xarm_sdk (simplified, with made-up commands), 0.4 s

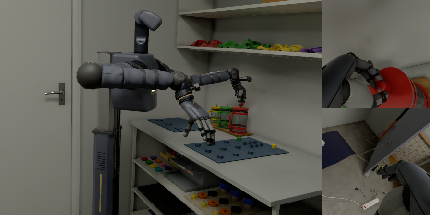R 397 -441 240, 0 0 -100, 87 -50 0, 96, tips 15 -12 123, 21 106 124, 4 106 125, -13 107 122, -28 104 102. L 565 641 210, 0 0 -100, -46 -89 0, 15, tips 22 -32 124, 24 -64 125, 7 -60 124, -10 -42 56, -22 -41 51. Base. Camera 494 -1617 565, -20 96 -19, 98 21 5
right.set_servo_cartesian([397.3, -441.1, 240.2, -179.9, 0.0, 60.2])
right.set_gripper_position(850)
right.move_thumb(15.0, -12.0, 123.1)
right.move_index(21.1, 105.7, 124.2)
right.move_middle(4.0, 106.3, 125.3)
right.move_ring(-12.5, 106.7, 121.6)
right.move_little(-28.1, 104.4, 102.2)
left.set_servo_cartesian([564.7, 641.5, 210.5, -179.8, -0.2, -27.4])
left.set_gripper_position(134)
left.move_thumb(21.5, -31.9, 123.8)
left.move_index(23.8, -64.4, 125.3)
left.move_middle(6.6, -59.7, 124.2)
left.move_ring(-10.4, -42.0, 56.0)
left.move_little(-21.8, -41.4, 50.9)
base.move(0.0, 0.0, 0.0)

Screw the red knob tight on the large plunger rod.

right.set_servo_cartesian([399.4, -440.5, 239.8, -179.8, 0.1, 60.2])
left.set_servo_cartesian([566.9, 640.3, 204.4, -179.8, -0.1, -38.3])
left.set_gripper_position(0)
left.move_thumb(17.8, -64.8, 108.8)
left.move_index(20.9, -45.3, 118.3)
left.move_middle(5.6, -46.9, 118.3)
left.move_ring(-10.4, -43.0, 56.1)
left.move_little(-21.4, -41.4, 50.7)
base.move(0.1, 0.0, 0.0)
